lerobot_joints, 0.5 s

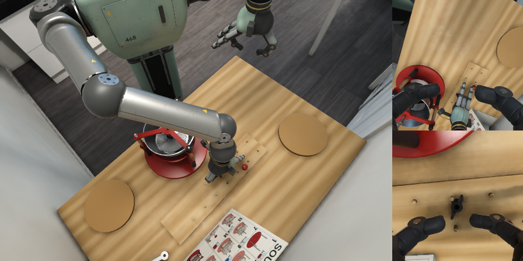R joints 97 -10 -120 63 -64 20 53, 568 73 48, 0 0 -100, -38 93 0, 28, tips 0 -24 129, 23 102 129, 0 22 131, -23 96 135. L joints 159 54 -121 136 -83 46 29, 344 261 353, 0 0 -100, 71 70 0, 40, tips 0 29 129, 23 -102 129, 0 -28 130, -23 -102 129. Torso joints 780. Base. Camera 766 -39 873, -42 10 -90, 37 93 -7
{"right_j1.pos": 96.9, "right_j2.pos": -10.0, "right_j3.pos": -120.3, "right_j4.pos": 62.7, "right_j5.pos": -64.4, "right_j6.pos": 19.9, "right_j7.pos": 53.4, "right_grip.pos": 22, "right_thumb_x.pos": 0.0, "right_thumb_y.pos": -23.7, "right_thumb_z.pos": 128.8, "right_index_x.pos": 23.0, "right_index_y.pos": 102.4, "right_index_z.pos": 129.1, "right_middle_x.pos": 0.0, "right_middle_y.pos": 21.7, "right_middle_z.pos": 130.9, "right_ring_x.pos": -23.0, "right_ring_y.pos": 96.4, "right_ring_z.pos": 134.5, "left_j1.pos": 158.9, "left_j2.pos": 53.7, "left_j3.pos": -120.6, "left_j4.pos": 136.4, "left_j5.pos": -83.4, "left_j6.pos": 45.5, "left_j7.pos": 29.1, "left_grip.pos": 32, "left_thumb_x.pos": 0.0, "left_thumb_y.pos": 29.5, "left_thumb_z.pos": 129.1, "left_index_x.pos": 23.0, "left_index_y.pos": -102.2, "left_index_z.pos": 129.2, "left_middle_x.pos": 0.0, "left_middle_y.pos": -28.1, "left_middle_z.pos": 130.4, "left_ring_x.pos": -23.0, "left_ring_y.pos": -102.5, "left_ring_z.pos": 129.3, "t1.pos": 780.0, "forward.pos": 0.0, "left.pos": 0.0, "turn_left.pos": 0.0}

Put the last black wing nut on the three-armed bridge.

{"right_j1.pos": 95.6, "right_j2.pos": -10.4, "right_j3.pos": -121.5, "right_j4.pos": 61.8, "right_j5.pos": -62.7, "right_j6.pos": 19.7, "right_j7.pos": 53.3, "right_grip.pos": 22, "right_thumb_x.pos": 0.0, "right_thumb_y.pos": -24.1, "right_thumb_z.pos": 128.9, "right_index_x.pos": 23.0, "right_index_y.pos": 102.0, "right_index_z.pos": 129.7, "right_middle_x.pos": 0.0, "right_middle_y.pos": 21.8, "right_middle_z.pos": 130.8, "right_ring_x.pos": -23.0, "right_ring_y.pos": 100.5, "right_ring_z.pos": 130.6, "left_j1.pos": 158.9, "left_j2.pos": 53.7, "left_j3.pos": -120.6, "left_j4.pos": 136.3, "left_j5.pos": -83.4, "left_j6.pos": 45.5, "left_j7.pos": 29.0, "left_grip.pos": 32, "left_thumb_x.pos": 0.0, "left_thumb_y.pos": 29.4, "left_thumb_z.pos": 128.4, "left_index_x.pos": 23.0, "left_index_y.pos": -101.8, "left_index_z.pos": 129.9, "left_middle_x.pos": 0.0, "left_middle_y.pos": -28.7, "left_middle_z.pos": 130.7, "left_ring_x.pos": -23.0, "left_ring_y.pos": -102.7, "left_ring_z.pos": 129.7, "t1.pos": 779.9, "forward.pos": 0.0, "left.pos": 0.0, "turn_left.pos": 0.0}
